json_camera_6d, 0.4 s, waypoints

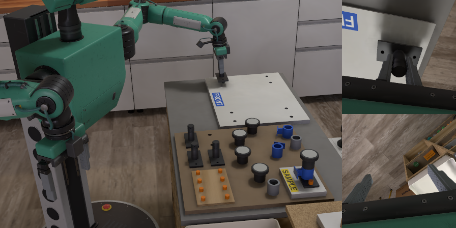R -229 146 1028, 5 87 48, 46 -45 77, 110. L 233 -207 2128, 12 87 48, -6 -48 88, 24. Base. Camera 942, -5 -87 -48
{"right": {"position": [-0.229, 0.146, 1.028], "rotation": [-0.887, -0.182, 0.424, 0.458, -0.450, 0.766], "gripper": 0.110}, "left": {"position": [0.233, -0.207, 2.128], "rotation": [-0.991, 0.134, 0.004, -0.061, -0.476, 0.877], "gripper": 0.024}, "base": [0.000, 0.000, 0.000]}

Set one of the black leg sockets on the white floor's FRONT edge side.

{"right": {"position": [-0.229, 0.146, 1.028], "rotation": [-0.887, -0.181, 0.424, 0.458, -0.450, 0.766], "gripper": 0.110}, "left": {"position": [0.222, -0.191, 2.135], "rotation": [-0.978, 0.203, 0.042, -0.061, -0.475, 0.878], "gripper": 0.013}, "base": [0.000, 0.000, 0.000]}
